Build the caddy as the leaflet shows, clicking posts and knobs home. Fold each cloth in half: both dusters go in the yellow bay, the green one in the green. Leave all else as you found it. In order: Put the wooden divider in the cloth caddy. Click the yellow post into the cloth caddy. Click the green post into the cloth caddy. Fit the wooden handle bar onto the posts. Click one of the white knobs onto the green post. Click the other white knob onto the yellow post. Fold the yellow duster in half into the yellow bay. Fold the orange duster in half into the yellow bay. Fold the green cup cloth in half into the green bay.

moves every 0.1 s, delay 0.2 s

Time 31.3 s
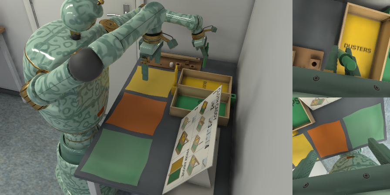C542 R508647454500600500462500407110e463603398 L589706562541590488473500404015e501657602

L523500455
L522501454
L522502455
L520502458
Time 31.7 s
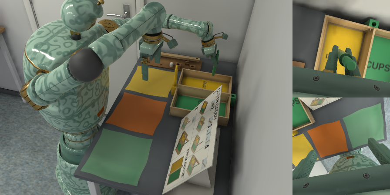C542 R508647454500600500462500407110e463603398 L600706540541590488473499404015e518662585

L518502462
L514501471
L510500480
L505499490
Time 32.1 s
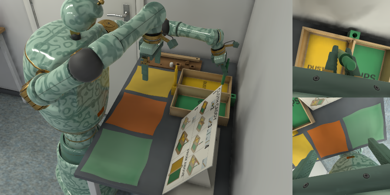C542 R508647454500600500462500407110e463603398 L608707523541590488473500404015e526663570

L501500497
hold
hold
hold
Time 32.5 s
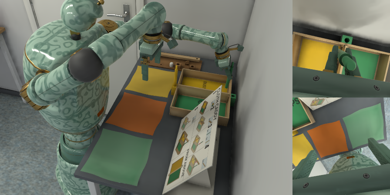C542 R508647454500600500462500407110e463603398 L610707519542590488473500404015e527664567

hold
hold
L499499501
hold
L499499500
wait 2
L506502493
L513505486
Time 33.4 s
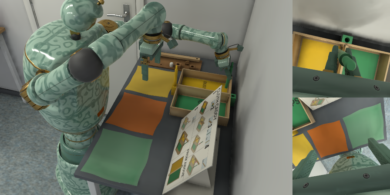C542 R508647454500600500462500407110e463603398 L610707519542590488473500404015e527664567

L517507481501500499500
L517508481
L512509486
L507510493
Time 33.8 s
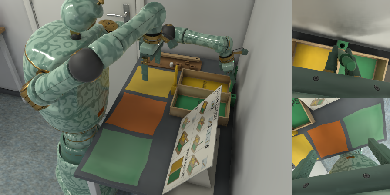C542 R508647454500600500462500408110e463603398 L616709513542590488473500404015e530664559

L503509498
L500508500
L499509500
L499511501
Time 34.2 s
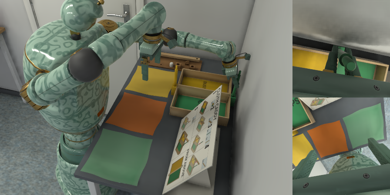C542 R508647454500600500462500407110e463603398 L619714510543590489473501404015e532665552

L499513500
L499513500
L499512500
L500510500
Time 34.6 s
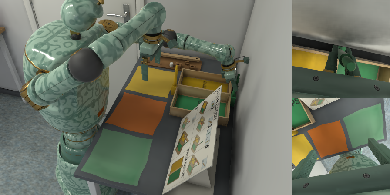C542 R508647454500600500462500407110e463603398 L618719510543590489473501404015e531668552

L500510500
L500513500
hold
hold
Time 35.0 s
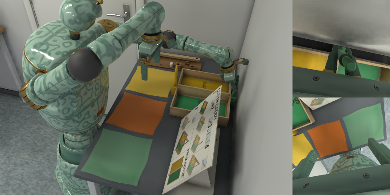C542 R507647454500600500462500407110e463603398 L618721510543589489473501404015e531669551

L499508500
L499504500
L499501500
L499498500
hold
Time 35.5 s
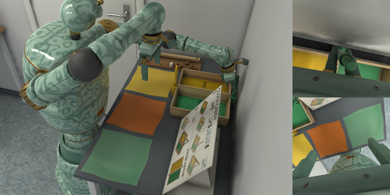C542 R508648454500600500462500408110e463603398 L619721510543590489473501404015e531669551

hold
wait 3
L498496500500500501500
L498494499
hold
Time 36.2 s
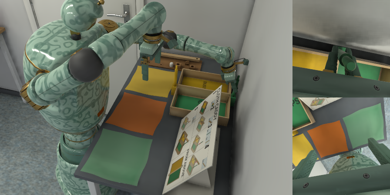C542 R508647454500600500462500407110e463603398 L619721510542590488473501404015e531669551

hold
L499496501500500501500
hold
hold
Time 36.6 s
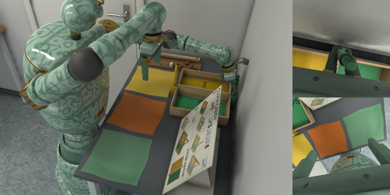C542 R508647454500600500462500407110e463603398 L618720510543590488472501404015e531669552

hold
L498497500501500501521
L498498500
hold
hold
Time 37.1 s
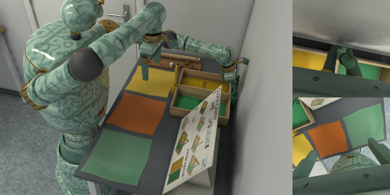C542 R508647454500600500462500407110e463603398 L618719510542590489472501404036e531668551

hold
hold
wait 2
L488494503e496496519
L475488508
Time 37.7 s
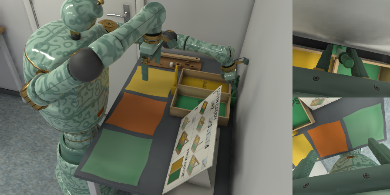C542 R508647454500600500462500407110e463603398 L618720510542590489472501404036e531668551

L469484520
L472484530
L487488541
L500493550
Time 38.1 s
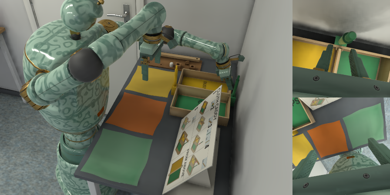C542 R508647454500600500462500407110e463603398 L609715516542590489472501404036e527666568

L498498555
L488500555500500501500
L477502551500500502500
L470503547500500503500
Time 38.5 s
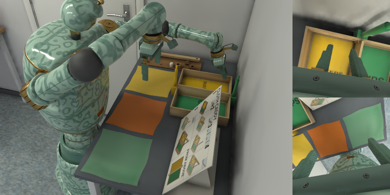C542 R508648454500600500462500407110e463603398 L606713536541590489472501404036e519665582

L467504545
L466504546501500502500
L466505546501500503500
L466505545
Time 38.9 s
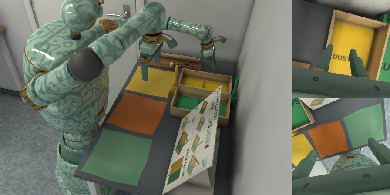C542 R508647454500600500462500407110e463603398 L596714554539591489472500404036e510662594

L466505545500500503500
L466504545501500503500
L466504545501500503500
L466504546
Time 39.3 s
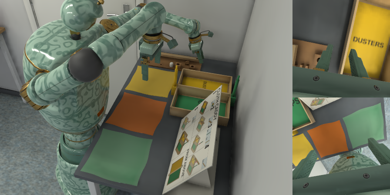C542 R508647454500600500462500407110e463603398 L580716576536593490472500404036e491653608

L467505546500500503500e469483511
L467504545e470487509
L467504545501500503500
L467504545
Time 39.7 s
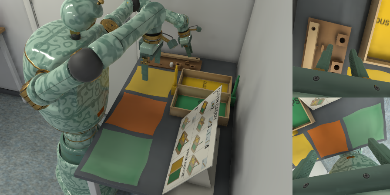C542 R508647454500600500462500408110e463603398 L566718595532594491472500404036e477645613

L467506544501500503500
L471508539500500502508
L480514526
L489518514500500501500
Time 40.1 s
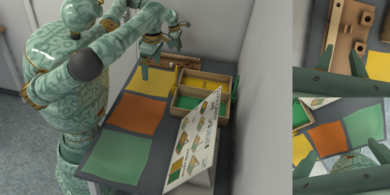C542 R508647454500600500462500407110e463603398 L552721614529595492472500404038e468640615

L496513504
hold
L500500500501500500500
L500499500
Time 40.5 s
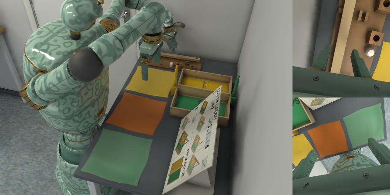C542 R508647454500600500462500407110e463603398 L548727619528596491472499404044e467641615

hold
hold
hold
L498509499
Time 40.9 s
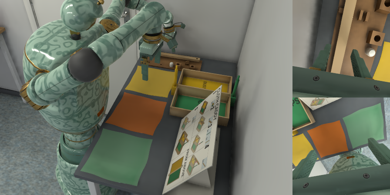C542 R508647454500600500462500407110e463603398 L548726619528596492472500404044e468641615

L498520499
L498525499500499500500
L499524499
L499520500
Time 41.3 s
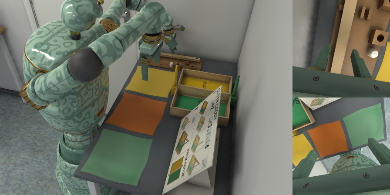C542 R508647454500600500462500407110e463603398 L547732619528596492472500404044e469642615

L499515500
L499509500
L499505500500500500460
L499503500500500500460
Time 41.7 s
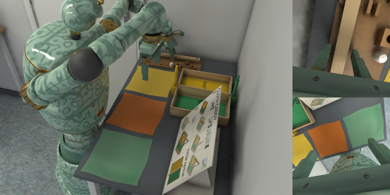C542 R508647454500600500462500407110e463603398 L547740619528596492473500404044e473645614

L500501500500500500464
L500501500
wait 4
L500490500
L501479499
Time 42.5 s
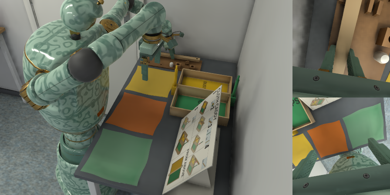C542 R508647454500600500462500407110e463603398 L547741619528596492473500404025e473645614

L502467492
L505462482e488490501
L510465469e495493500
L514473458e503496499
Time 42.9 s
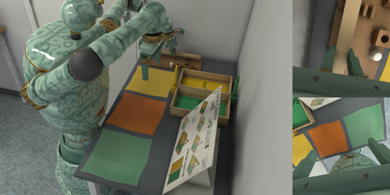C542 R508647454500600500462500407110e463603398 L548731617528596492473500404025e469641615

L515478454e509499498
L516478453
L515478453
L516477452
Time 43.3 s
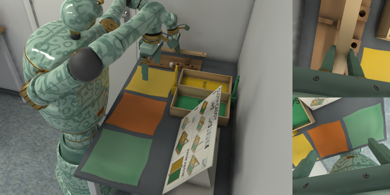C542 R508648454500600500462500407110e463603398 L554720600528596492473500404025e472641614

L515478453500501500500
L515478453
L516478453
L516478453
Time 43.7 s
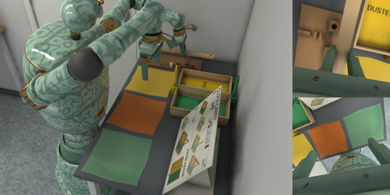C542 R508647454500600500462500407110e463603398 L561710580528596492473500404025e481644612

L516478453
L516478452
L515479452e538521476
L516481451e540514471
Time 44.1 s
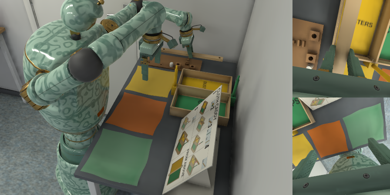C542 R508647454500600500462500407110e463603398 L568701560528596492473500404025e495654606

L516486451e539512467
L516492450
L515497452
L514499457
